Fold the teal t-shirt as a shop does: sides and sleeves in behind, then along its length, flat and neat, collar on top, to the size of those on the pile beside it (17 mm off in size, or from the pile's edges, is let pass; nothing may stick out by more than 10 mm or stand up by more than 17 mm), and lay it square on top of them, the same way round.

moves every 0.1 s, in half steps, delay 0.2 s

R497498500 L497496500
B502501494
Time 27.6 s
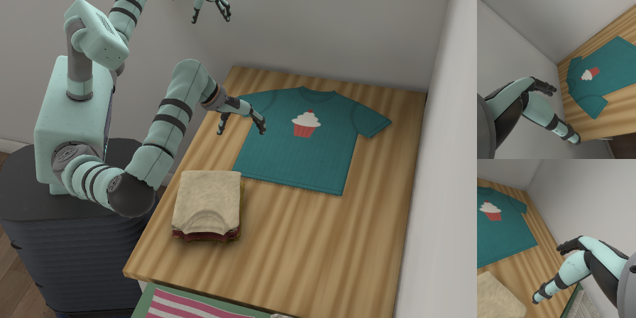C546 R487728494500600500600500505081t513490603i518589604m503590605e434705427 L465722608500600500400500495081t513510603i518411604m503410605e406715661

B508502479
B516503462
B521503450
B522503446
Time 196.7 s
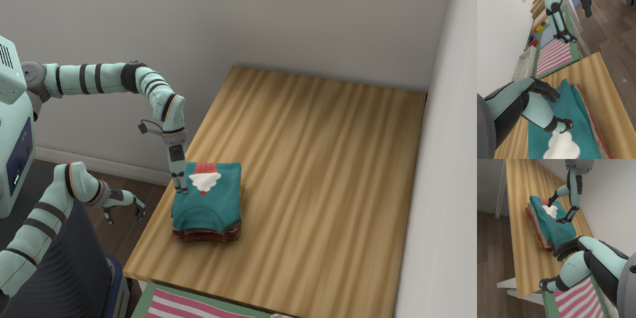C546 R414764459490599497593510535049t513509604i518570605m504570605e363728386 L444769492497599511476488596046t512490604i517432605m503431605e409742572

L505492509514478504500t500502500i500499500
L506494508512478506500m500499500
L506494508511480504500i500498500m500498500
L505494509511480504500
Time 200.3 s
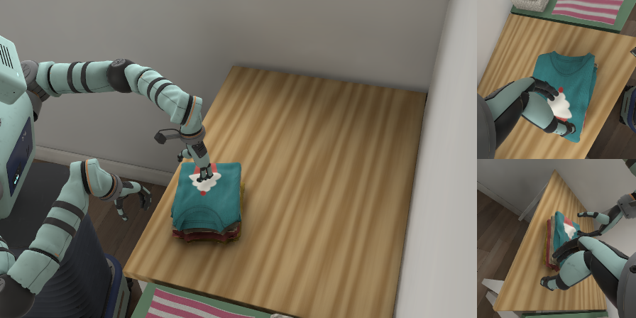C546 R418768467503599483566511574041t513513605i518566605m504566605e372735391 L451766499457585531431447549059t513497604i518424605m503425605e406726553

R507508518495476494500t500500499i500501500m499500500
R507510518497476493500t500499500i500500501m500499500
R507510518498476494500t500499500i500499500
R508508517498476494500
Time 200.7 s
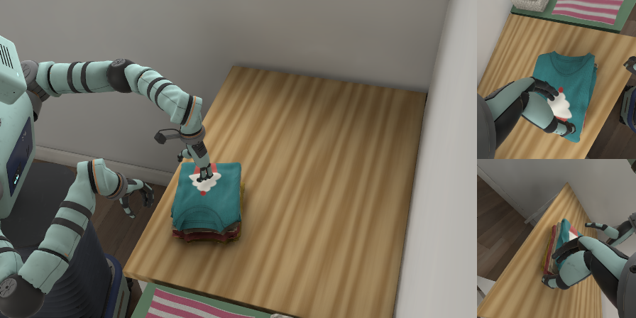C546 R420770471511598481552511585036t513516604i518564605m503564605e375739393 L451766499457585531431447549059t513497604i518424605m503425605e406726553

R507510518497476493500t500501500m500498500
R507512518497476493500t500504500i500497500
R508512517497476493500t500502500i500499500m500498500
R508514517498476491500t500505500i500497500
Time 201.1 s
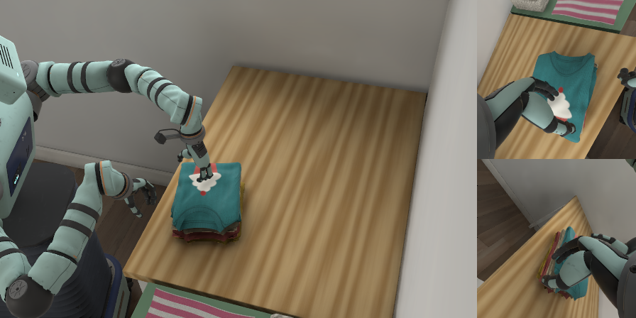C546 R423773474520596482535511593035t513516604i518563605m504563605e378743395 L451766499457585531431447549059t513497604i518424605m503425605e406726553

R509516518499476493500t500501500i500499500m500499500
R509516518499476493500t500503500i500497500m500499500
R509518518501476492500t500499500i500501500m499500500
R511518517501476492500i500501500m500499500
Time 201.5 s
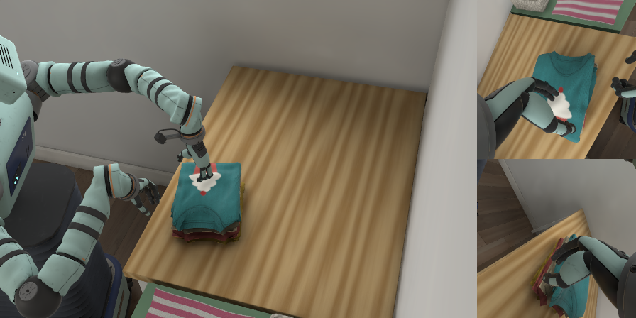C546 R425777478528595485518510598029t513519604i518560605m504561605e380748398 L451766499457585531431447549059t513497604i518424605m503425605e406726553

R511520517498476491500t500499500i500500501m500498500
R509518518501478492500t500504500i500497500m500499500
R510516515502482493500t500501500i500498500m500499500
R507512512501484494500m500499500
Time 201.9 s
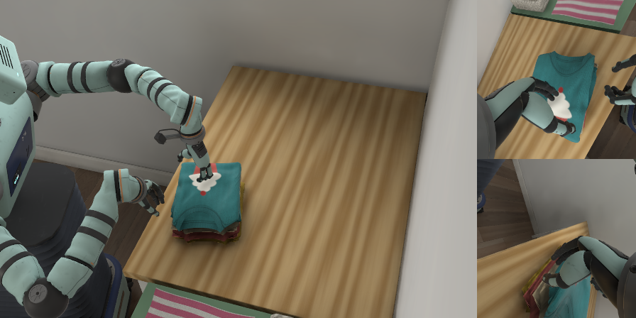C546 R429782482536593491500510600029t513519604i518560606m503560605e381754400 L451766499457585531431447549059t513497604i518424605m503425605e406726553

R506510511499488496500
R503506507500490497500
R502504506500494497500
hold
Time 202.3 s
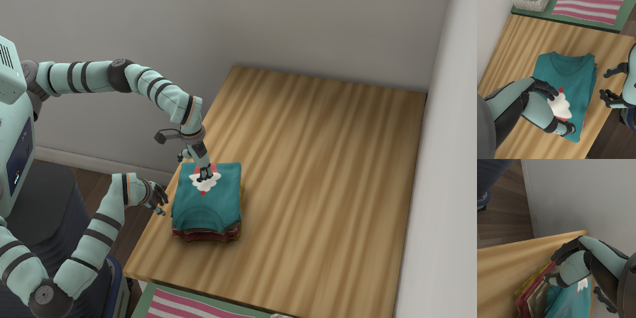C546 R431785484540591496489509599026t513520604i518558606m503559605e382759402 L451766499457585531431447549059t513497604i518424605m503425605e406726553

hold
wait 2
R500496503500498500500
R502496503
R504496502
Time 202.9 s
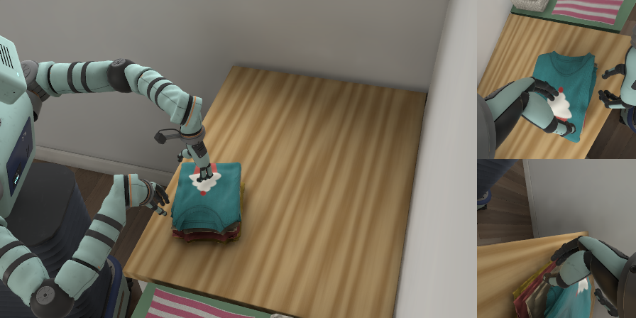C546 R431786484541591497487509599026t513520604i518558606m503559605e382760403 L451766499457585531431447549059t513497604i518424605m503425605e406726553

R505496503
R508496504
R510496503
R510494503502500499500
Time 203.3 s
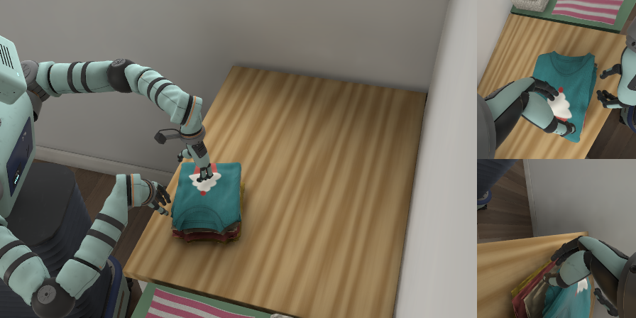C546 R432786485541591497486509599026t513520604i518558606m503559605e383760404 L451766499457585531431447549059t513497604i518424605m503425605e406726553

R510494503
R508494501500500500500
R507494499
R506496501
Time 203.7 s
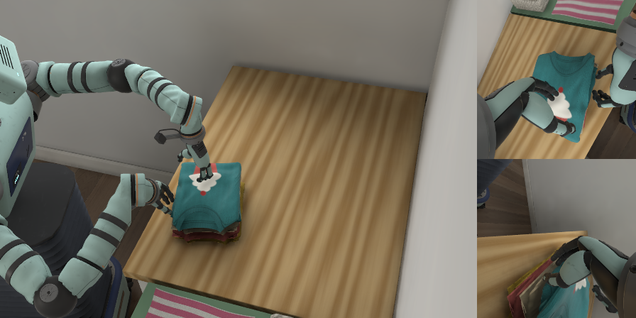C546 R435786485541591498486508599026t513520604i518558606m503559605e384760405 L451766499457585531431447549059t513497604i518424605m503425605e406726553

R504498502
R504498502
hold
hold
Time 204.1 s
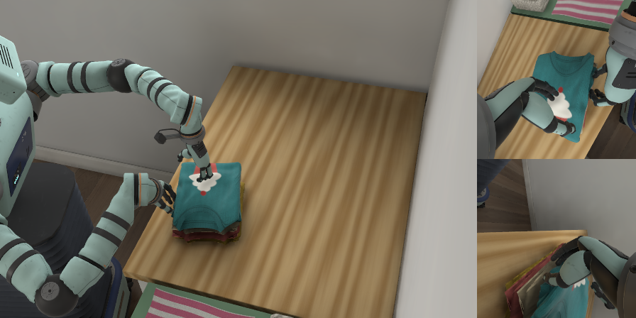C546 R437785485541591498486508599026t513520604i518558606m503559605e384760405 L451766499457585531431447549059t513497604i518424605m503425605e406726553

R498496501t499500501
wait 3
R496498501t500501500
R491498502t501500499
R487498503t501500499
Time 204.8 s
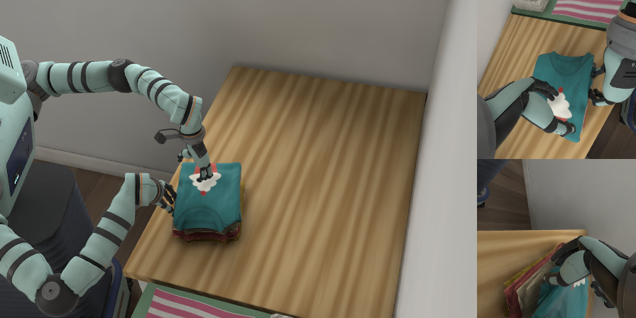C546 R437785485541591498486508599026t512520605i518558606m503559605e385760406 L451766499457585531431447549059t513497604i518424605m503425605e406726553

R483500504
R481500502
R480498501
R480494501
